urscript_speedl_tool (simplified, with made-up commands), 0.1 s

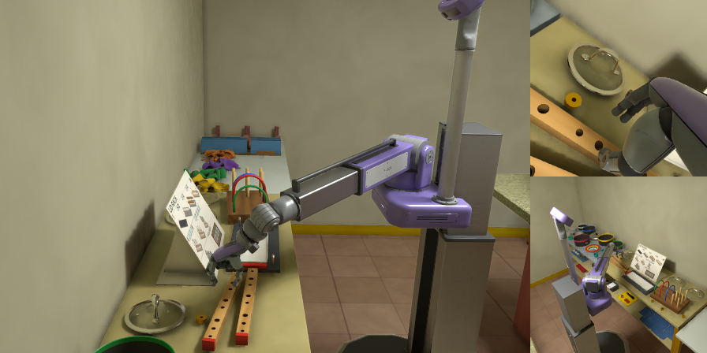R -102 722 1307, 0 100 0, -99 0 15, 46, tips 15 17 122, 24 78 123, 6 77 123, -9 31 79, -18 32 70. Base. Camera 1659, 1 29 96, 100 -2 0

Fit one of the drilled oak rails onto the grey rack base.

speedl(in_tool([-0.001, -0.001, 0.061, 0.00, 0.00, 0.00]), a=5)
rq_move(128)
set_thumb([0.000, 0.000, 0.000])
set_index([0.000, 0.000, 0.000])
set_middle([0.000, 0.000, 0.000])
set_ring([0.000, 0.000, 0.000])
set_little([0.000, 0.000, 0.000])
set_base([0.000, 0.000, 0.00])
